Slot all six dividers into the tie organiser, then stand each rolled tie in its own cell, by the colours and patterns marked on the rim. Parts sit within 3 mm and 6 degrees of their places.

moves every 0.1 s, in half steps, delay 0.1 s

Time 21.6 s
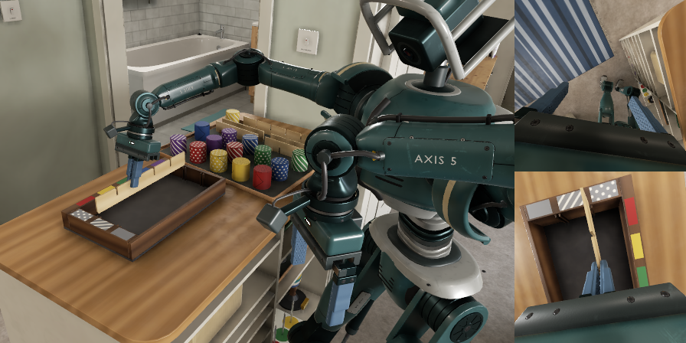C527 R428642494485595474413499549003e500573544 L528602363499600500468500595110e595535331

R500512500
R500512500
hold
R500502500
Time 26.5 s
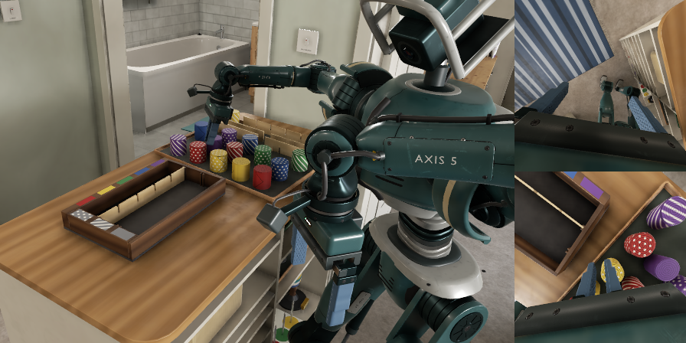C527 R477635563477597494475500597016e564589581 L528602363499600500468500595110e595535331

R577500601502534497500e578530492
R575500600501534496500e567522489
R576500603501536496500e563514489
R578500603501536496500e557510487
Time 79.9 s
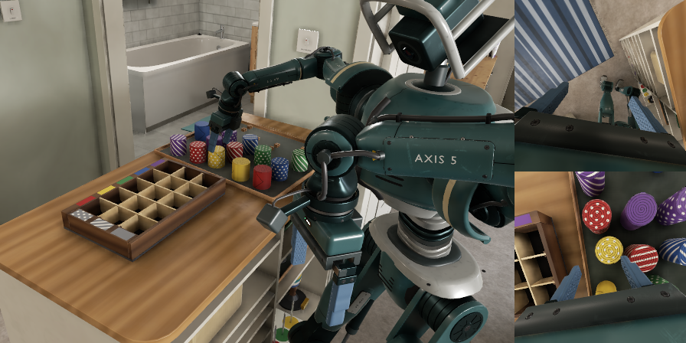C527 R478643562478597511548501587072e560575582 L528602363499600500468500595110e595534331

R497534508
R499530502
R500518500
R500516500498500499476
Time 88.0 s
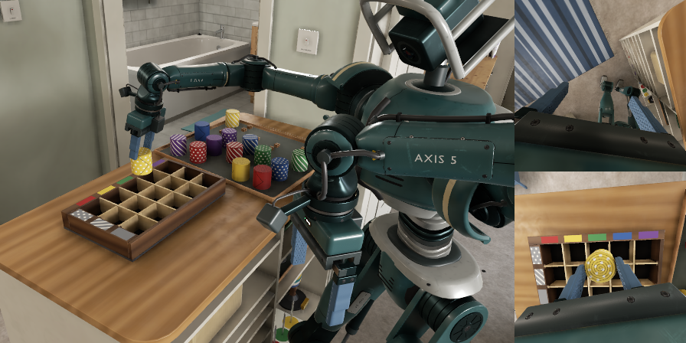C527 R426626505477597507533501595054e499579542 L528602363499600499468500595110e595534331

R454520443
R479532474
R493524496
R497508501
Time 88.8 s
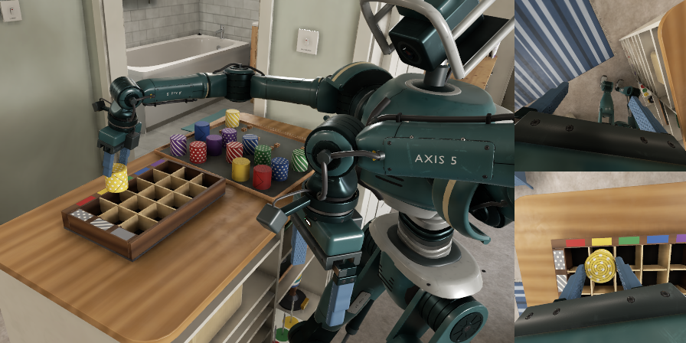C527 R418632494476597507532501595054e494581532 L528602363499600500468500595110e595534331

R500550500
R500554500
R499550502
R499544502
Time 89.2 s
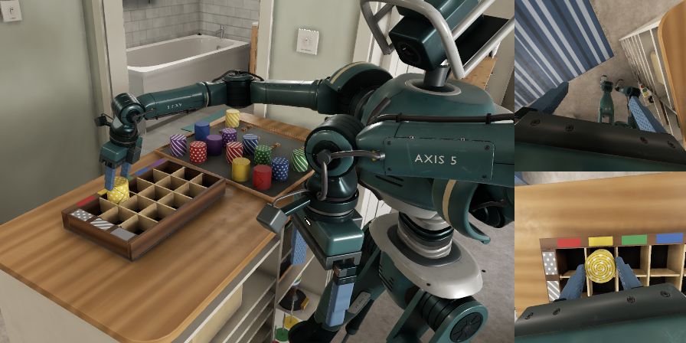C527 R418643494476597507532501595054e494586531 L528602363499600500468500595110e595534331

R500532500
R501520498
hold
R500502500
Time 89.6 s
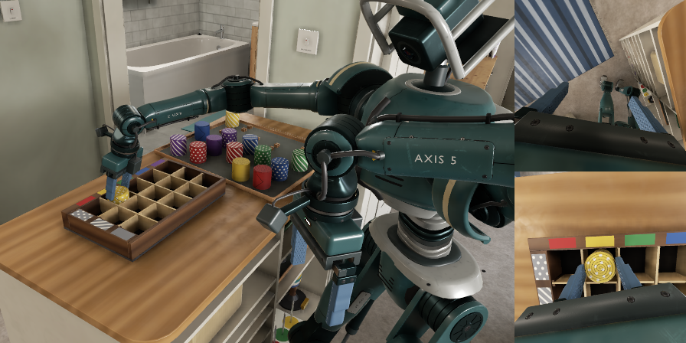C527 R418648494476597507533501595054e494588531 L528602363499600500468500595110e595534331

hold
hold
R500502500500500500510
R500502500500500500508
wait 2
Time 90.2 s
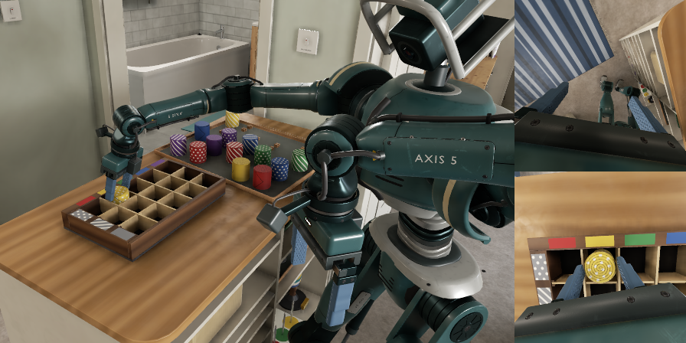C527 R418648494476597507533501595064e494588531 L528602363499600500468500595110e595534331

hold
hold
hold
hold
R500480500
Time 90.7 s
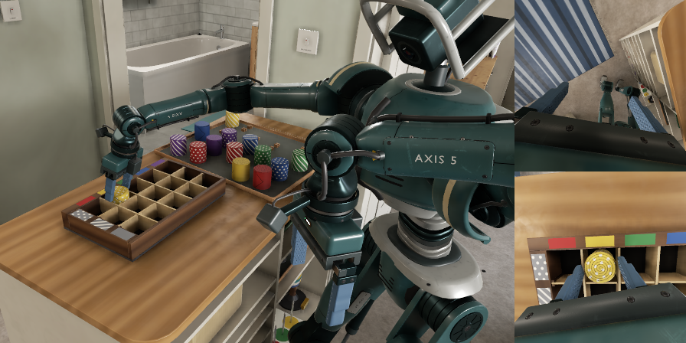C527 R418648494476597507533501595062e494588531 L528602363499600500468500595110e595534331

R503456502500500500510
R518438512
R539434528
R567456547
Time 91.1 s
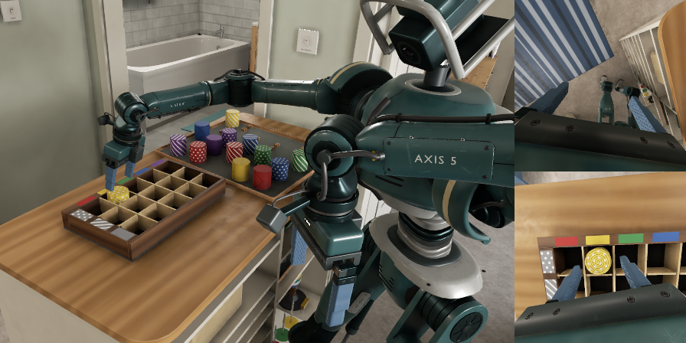C527 R423635498475597507532501595072e497583538 L528602363499600500468500595110e595534331

R589484561e557484598
R599500568
R603502569
R603502569
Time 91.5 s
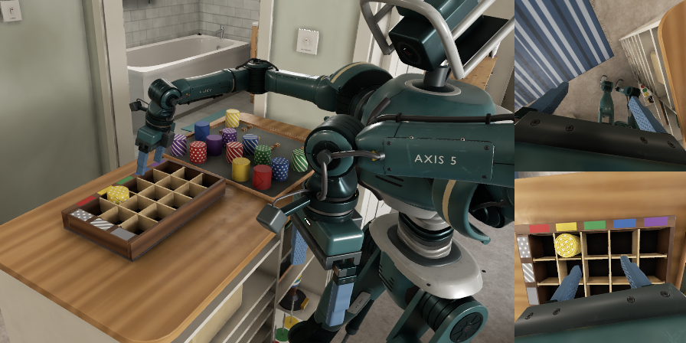C527 R442634511475597507532501595072e511581559 L528602363499600500468500595110e595535331

R602502568
R603502569
R602502568
R603502569
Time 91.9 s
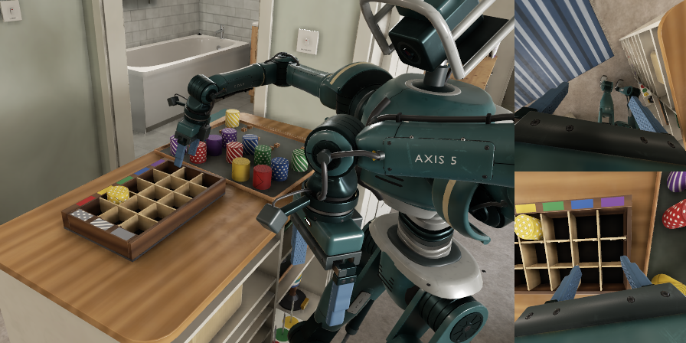C527 R463635526475597507532501595072e532578574 L528602363499600500468500595110e595535331

R603502569
R602502570501500498500
R600502566e625484521
R595508563
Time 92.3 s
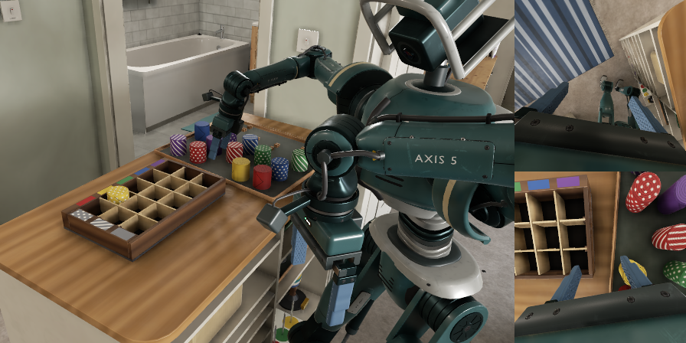C527 R485635541476597508533501595072e559574581 L528602363499600500468500595110e595534331

R580516553
R552528534
R522534514
R504524505
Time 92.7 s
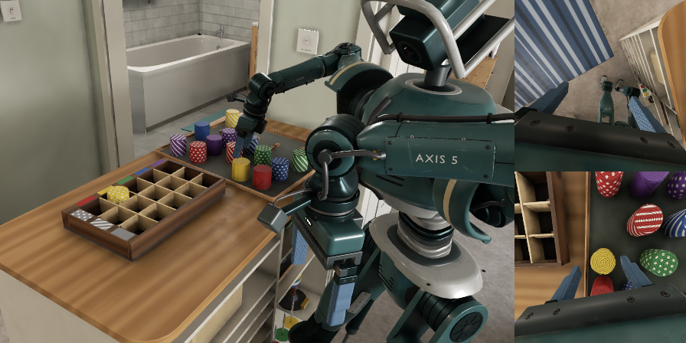C527 R497640548476597507532501595072e574571581 L528602363499600500468500595110e595534331

hold
hold
hold
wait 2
R498500499
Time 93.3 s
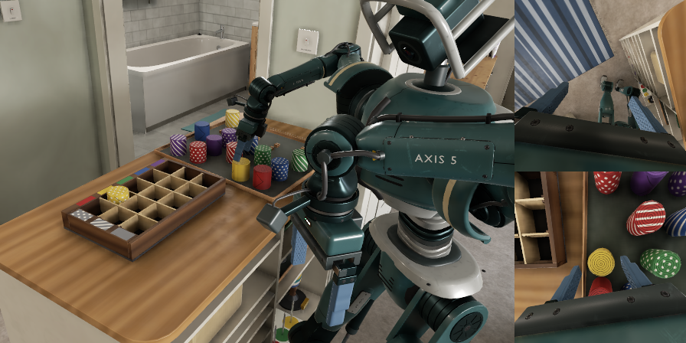C527 R497641549476597507533501595072e574571581 L528602363499600500468500595110e595534331

hold
hold
hold
R499514502
R499528502
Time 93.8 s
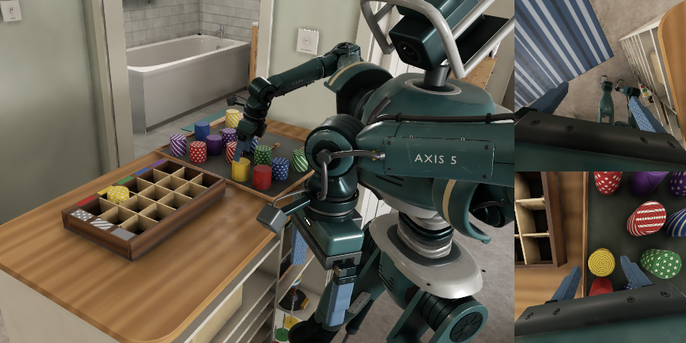C527 R496642549476597507533501595072e573571581 L528602363499600500468500595110e595534331

R499534502
R500530500
R501516498
R500506500
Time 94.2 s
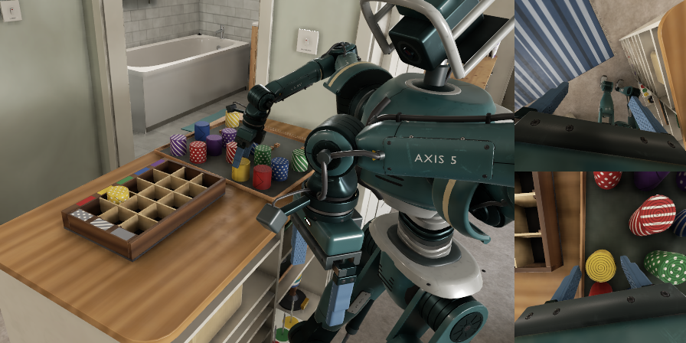C527 R496648549476597507533501595072e571571581 L528602363499600500468500595110e595534331

hold
R500500500500500500477
hold
hold
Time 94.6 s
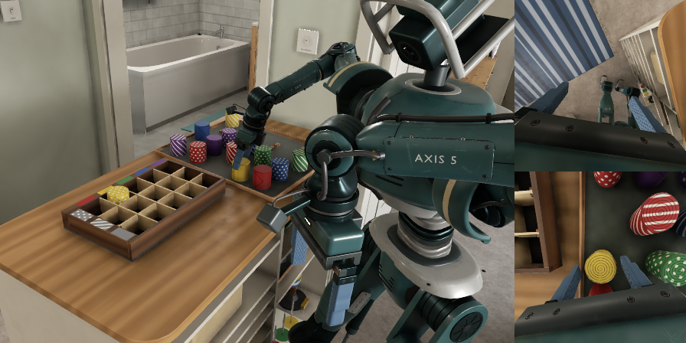C527 R496648549476597507533501595062e571571581 L528602363499600500468500595110e595534331

hold
hold
hold
R500500500500500500494
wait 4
R500478500
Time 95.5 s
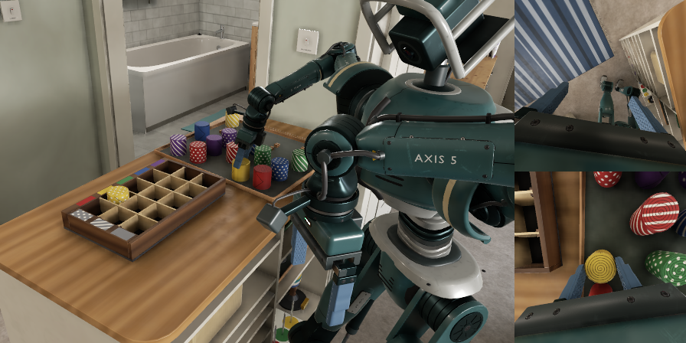C527 R496648549476597507533501595054e571571581 L528602363499600500468500595110e595534331

R500454500e516502498
R500432500e524506499
R498420496e517504499
R484422480500498500500e483510501
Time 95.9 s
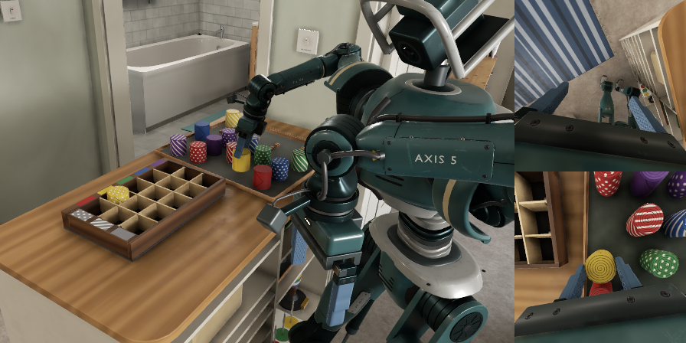C527 R496635549476597507533501595054e575571581 L528602363499600500468500595110e595535331

R468436455500494500500
R446462426500490500500
R434488408500486500500
R428500399500486500500
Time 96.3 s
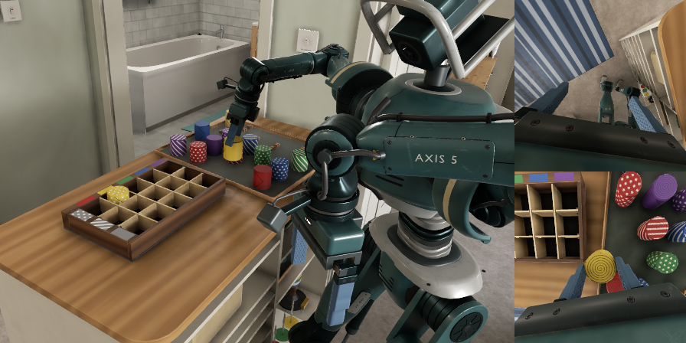C527 R486626534476597506526501597054e557574581 L528602363499600500468500595110e595534331

R426502398500486500500
R426500398500486500500
R429500397500484500500
R427500396499484502500
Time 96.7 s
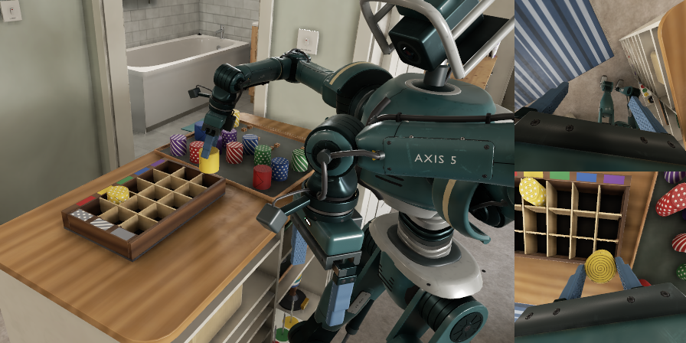C527 R471626512476597504515500599054e528578572 L528602363499600499468500595110e595534331

R427500396499486502500e398510430
R427500396499486502500
R427498396499486502500
R432504404500486500500
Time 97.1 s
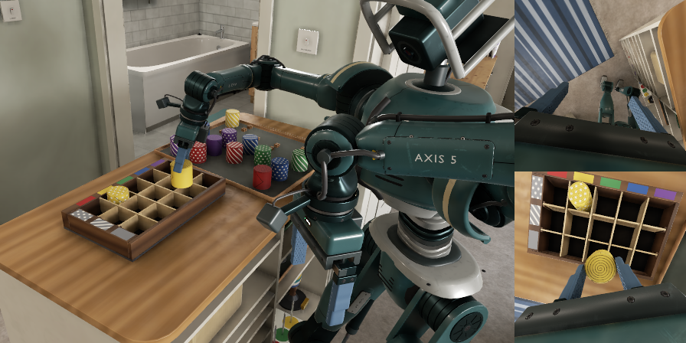C527 R456626490475597501505501600054e508581555 L528602363499600499468500595110e595534331

R440508417499488502500
R462520446499492502500
R482530476
R495524497
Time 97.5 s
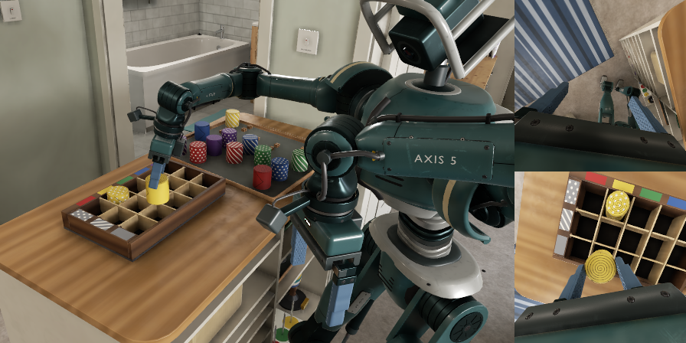C527 R447631477475597499499501600054e499583543 L528602363499600500468500595110e595534331

hold
hold
hold
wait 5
R503518499500498500500
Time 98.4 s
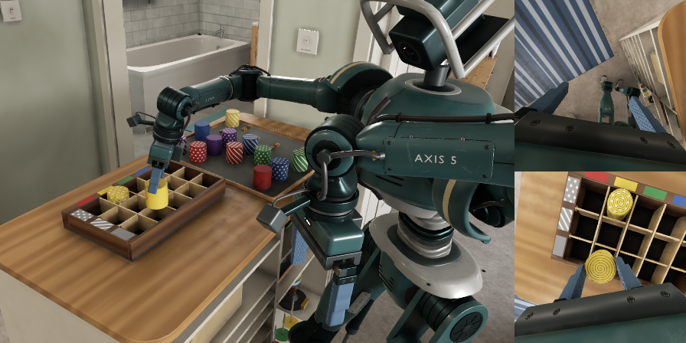C527 R447631477475597499499501600054e500583543 L528602363499600500468500595110e595534331

R503538499
R500552500
R498552499
R501550498
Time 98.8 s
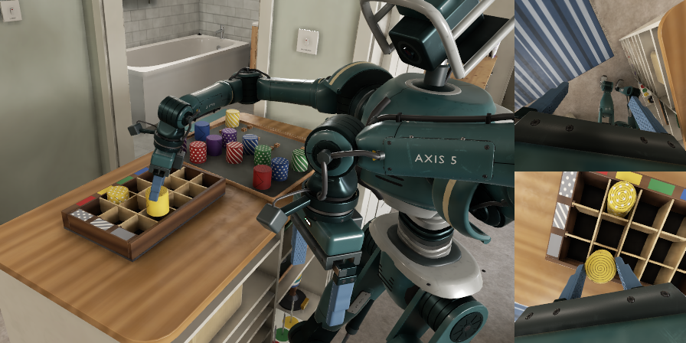C527 R447639477475597499498501600054e500587543 L528602363499600500468500595110e595534331

R501544498
R500532500
R500518500
R500508500
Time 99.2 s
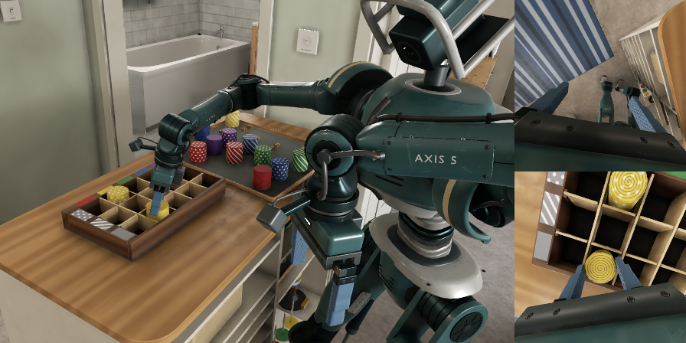C527 R447648477475597499498501600054e500590543 L528602363499600500468500595110e595534331

hold
hold
R500502500500500500510
R500502500500500500508
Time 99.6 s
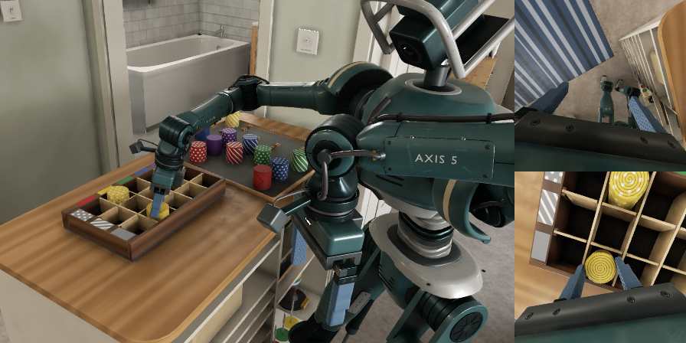C527 R447648477475597499498501600055e500590543 L528602363499600500468500595110e595534331

hold
hold
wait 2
R500478500
R499456504500500500510e500476507
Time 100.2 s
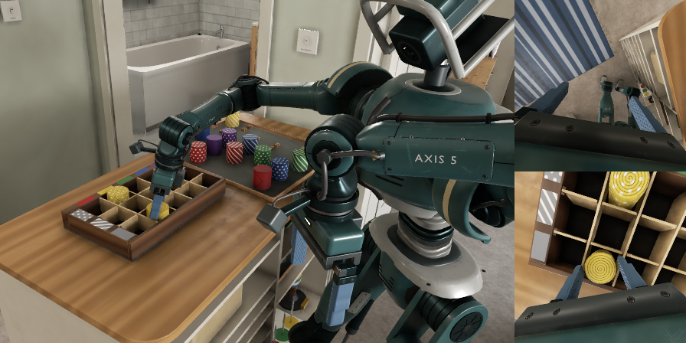C527 R447647477475597499498501600062e500589543 L528602363499600500468500595110e595534331

R503438524
R507436550499502502500
R511456584499506504500
R513484610501506506500
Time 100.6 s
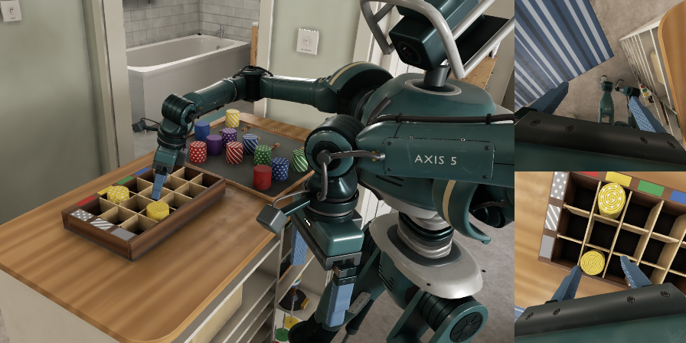C527 R448635487473596499500501600072e505584551 L528602363499600500468500595110e595534331

R516498624502506504500
R517500622499506504500
R517500622499506504500
R516502624501506506500
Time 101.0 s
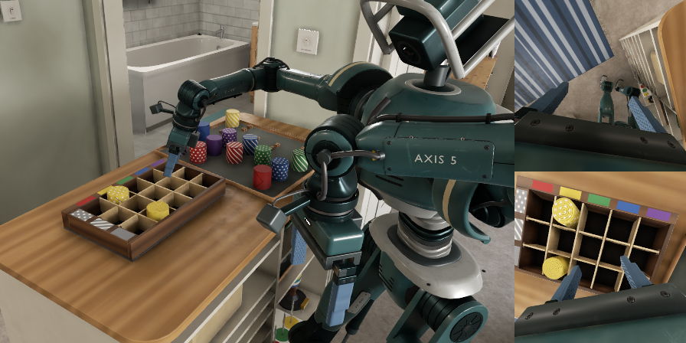C527 R452635517469595500505501600072e522581568 L528602363499600500468500595110e595534331

R516502624501506506500
R515500625501508506500
R516500624502508504500
R516500624502506504500
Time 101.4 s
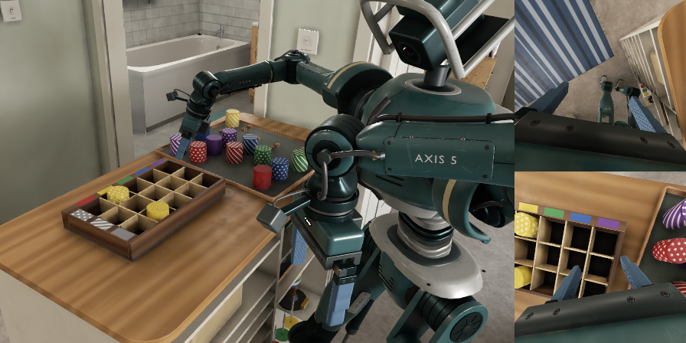C527 R455635544466594503510501599072e539577577 L528602363499600500468500595110e595534331

R516500621501506506500
R516500624501506506500e563488518
R516506614501506506500e548494510
R512514597501506506500e536496507
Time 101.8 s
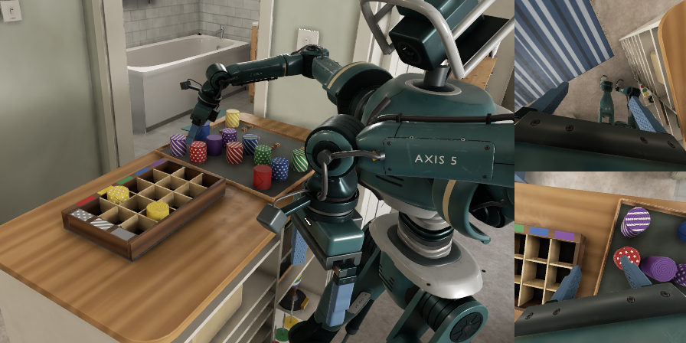C527 R458636569462592505514501599072e552574580 L528602363499600500468500595110e595535331

R509526566
R504532529
R501524506
hold
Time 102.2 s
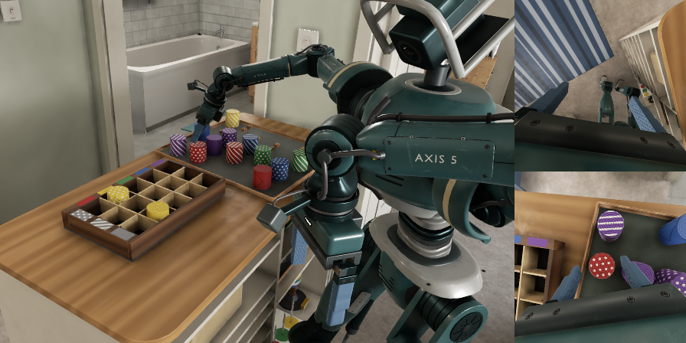C527 R459641575461592506515501599072e554573581 L528602363499600500468500595110e595534331

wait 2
R500500500
R500502500
R500514500
R500528500
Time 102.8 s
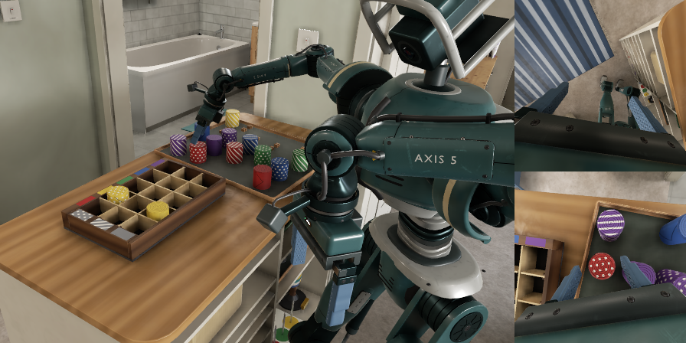C527 R459642575461592506515500599072e554574581 L528602363499600500468500595110e595534331

R500534500
R500530500
R500518500
hold
